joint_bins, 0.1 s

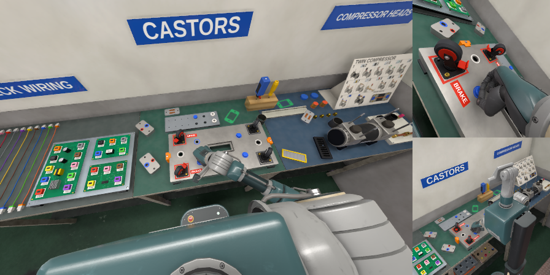R joints -1 34 -44 122 7 -60 26, 367 -21 48, 3 2 -100, 87 49 4, 0, tips 17 40 104, 19 52 105, 7 43 74, -10 40 66, -22 39 59. Torso joints 793. Base. Head -10 60. Camera 122 -5 719, 49 -9 -87, -17 -98 0

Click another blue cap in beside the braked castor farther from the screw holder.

128 128 128 128 128 128 128 0 128 128 128 128 128 128 128 128 128 128 128 128 128 128 128 128 128 128 128 128 128
